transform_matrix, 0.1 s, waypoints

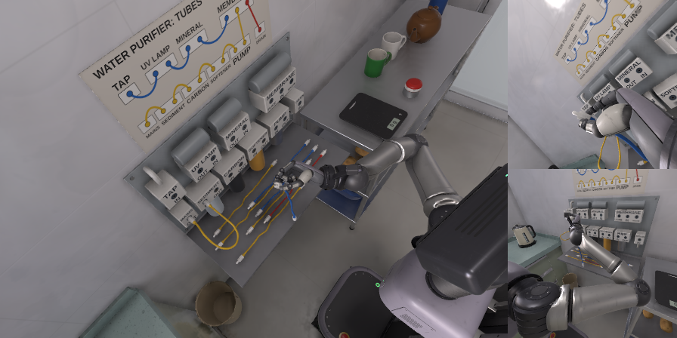R 440 46 1179, 15 97 20, 98 -17 11, 3, tips 14 28 105, 13 51 106, 6 38 54, -8 36 48. Base. Camera 211 270 1786, 43 -31 -85, -75 -65 -15
matrix: -0.144 0.978 0.149 0.440 -0.178 -0.174 0.969 0.046 0.973 0.113 0.199 1.179; gripper: 0.003; thumb: 0.014 0.028 0.105; index: 0.013 0.051 0.106; middle: 0.006 0.038 0.054; ring: -0.008 0.036 0.048
base: 0.000 0.000 0.000

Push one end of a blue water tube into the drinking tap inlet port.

matrix: -0.145 0.978 0.149 0.441 -0.177 -0.174 0.969 0.045 0.973 0.114 0.199 1.180; gripper: 0.000; thumb: 0.014 0.035 0.103; index: 0.014 0.043 0.104
